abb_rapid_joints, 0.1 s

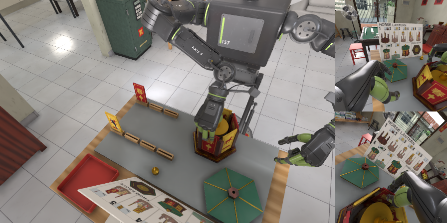R joints 111 5 -115 97 65 -67 103, 510 61 153, 7 3 -100, 100 -1 7, 0, tips 15 37 124, 23 52 126, 6 52 125, -10 42 56, -22 41 51. L joints 26 76 -26 111 94 -45 35, 468 276 164, 0 -65 -76, -100 0 1, 34, tips 15 -13 124, 15 -80 125, 6 -44 74, -10 -40 66, -21 -39 60. Torso joints 408. Base. Camera 876 152 732, -52 -37 -76, -50 86 -8
T_ROB_R: MoveAbsJ [111.0,4.8,-114.9,96.8,65.0,-66.8,103.2], vmax, fine, tool0;
T_ROB_R: g_MoveTo 0.0;
T_ROB_R: Set_thumb [15.0,37.5,124.3];
T_ROB_R: Set_index [23.4,51.6,125.9];
T_ROB_R: Set_middle [6.5,52.0,124.8];
T_ROB_R: Set_ring [-10.4,42.1,56.3];
T_ROB_R: Set_little [-21.9,41.4,50.8];
T_ROB_L: MoveAbsJ [26.4,76.1,-25.5,111.2,94.4,-45.5,35.2], vmax, fine, tool0;
T_ROB_L: g_MoveTo 33.6;
T_ROB_L: Set_thumb [15.1,-13.2,124.4];
T_ROB_L: Set_index [15.1,-79.9,125.1];
T_ROB_L: Set_middle [6.3,-43.7,74.3];
T_ROB_L: Set_ring [-9.9,-40.0,65.9];
T_ROB_L: Set_little [-21.3,-39.4,59.7];
Set_torso [408.2];
Set_base [0.0,0.0,0.0];

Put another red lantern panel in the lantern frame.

T_ROB_R: MoveAbsJ [110.8,4.7,-115.0,96.6,65.1,-66.6,103.1], vmax, fine, tool0;
T_ROB_R: Set_thumb [15.5,40.9,123.3];
T_ROB_R: Set_index [23.3,50.5,125.4];
T_ROB_R: Set_middle [6.5,51.0,124.8];
T_ROB_R: Set_ring [-10.6,42.3,56.1];
T_ROB_R: Set_little [-21.5,41.4,50.8];
T_ROB_L: MoveAbsJ [26.5,75.9,-25.6,111.0,94.4,-45.7,35.1], vmax, fine, tool0;
T_ROB_L: g_MoveTo 33.7;
T_ROB_L: Set_thumb [15.2,-12.9,124.4];
T_ROB_L: Set_index [15.5,-80.4,125.3];
T_ROB_L: Set_middle [6.2,-44.0,74.9];
T_ROB_L: Set_ring [-9.9,-40.1,65.8];
T_ROB_L: Set_little [-21.0,-39.5,59.8];
Set_base [0.0,-0.1,0.0];
